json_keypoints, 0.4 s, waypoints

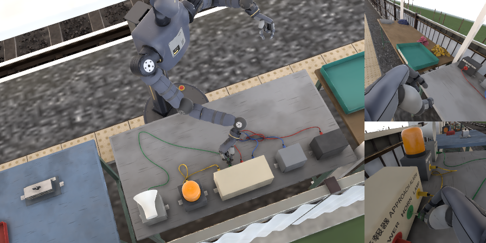R 632 -328 53, 53 -46 -71, -65 -76 1, 0, tips 14 43 124, 16 52 126, 6 45 65, -10 43 58, -22 41 53. L 474 349 263, 44 -61 -66, -81 -58 0, 13, tips 15 -27 124, 15 -67 125, 7 -44 74, -10 -40 66, -21 -39 60. Base. Camera 867 -868 1930, -29 30 -91, 84 54 -9
{"right": {"points": [568.3, -272.9, 138.6, 638.6, -320.4, 53.1, 625.6, -335.7, 53.2], "thumb": [13.6, 42.8, 123.6], "index": [16.4, 52.5, 125.8], "middle": [6.5, 45.0, 64.8], "ring": [-10.0, 42.5, 57.7], "little": [-21.6, 41.3, 52.6]}, "left": {"points": [421.3, 421.4, 342.9, 460.3, 339.0, 263.2, 487.1, 358.1, 263.3], "thumb": [15.0, -27.5, 124.3], "index": [15.2, -66.8, 125.2], "middle": [6.5, -43.8, 73.6], "ring": [-9.7, -40.0, 66.0], "little": [-20.9, -38.7, 59.9]}, "base": [0.0, 0.0, 0.000]}

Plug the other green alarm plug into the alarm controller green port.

{"right": {"points": [572.6, -278.1, 136.3, 643.0, -324.1, 50.1, 630.2, -339.4, 50.2], "thumb": [16.2, 57.1, 118.6], "index": [19.5, 35.1, 118.8], "middle": [6.5, 45.0, 64.4], "ring": [-10.0, 42.7, 57.4], "little": [-21.8, 42.2, 51.2]}, "left": {"points": [421.7, 423.1, 342.9, 460.0, 340.5, 262.9, 486.7, 359.6, 262.8], "thumb": [15.0, -27.6, 124.3], "index": [14.7, -67.3, 125.2], "middle": [6.5, -43.9, 73.8], "ring": [-9.8, -40.3, 65.2], "little": [-20.7, -38.6, 60.0]}, "base": [0.3, 0.0, 0.000]}
